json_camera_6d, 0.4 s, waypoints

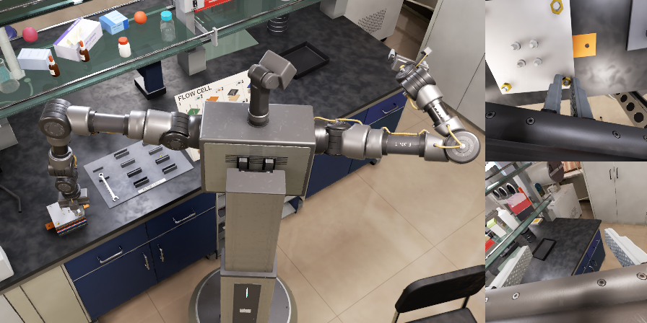R 597 -372 1759, 24 -50 83, 93 37 -4, 110. L -651 203 1942, -3 65 76, 98 -14 16, 13. Base. Camera 1710, 3 -65 -76
{"right": {"position": [0.597, -0.372, 1.759], "rotation": [0.283, -0.782, -0.556, 0.930, 0.366, -0.042], "gripper": 0.110}, "left": {"position": [-0.651, 0.203, 1.942], "rotation": [-0.211, -0.745, 0.633, 0.977, -0.138, 0.163], "gripper": 0.013}, "base": [0.000, 0.000, 0.000]}

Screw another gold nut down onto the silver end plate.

{"right": {"position": [0.597, -0.373, 1.760], "rotation": [0.283, -0.782, -0.556, 0.929, 0.366, -0.042], "gripper": 0.110}, "left": {"position": [-0.651, 0.203, 1.943], "rotation": [0.390, -0.688, 0.612, 0.920, 0.317, -0.231], "gripper": 0.012}, "base": [0.000, 0.000, 0.000]}
